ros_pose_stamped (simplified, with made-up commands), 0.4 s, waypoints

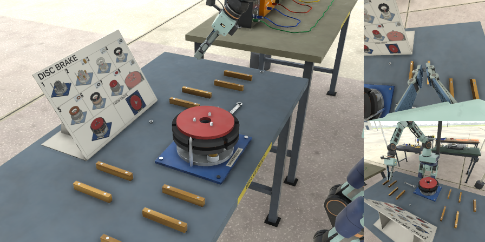R 697 -77 181, 56 14 -82, 24 -97 0, 12. Base. Camera 102 1173 758, 40 -74 -53, -89 -46 -3
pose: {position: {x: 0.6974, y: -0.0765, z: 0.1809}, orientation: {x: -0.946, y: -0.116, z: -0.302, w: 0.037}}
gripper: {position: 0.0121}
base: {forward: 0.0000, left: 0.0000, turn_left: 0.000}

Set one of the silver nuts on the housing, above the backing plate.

pose: {position: {x: 0.6326, y: 0.0726, z: 0.1888}, orientation: {x: -0.930, y: -0.214, z: -0.291, w: 0.068}}
gripper: {position: 0.0089}
base: {forward: 0.0000, left: 0.0002, turn_left: 0.000}
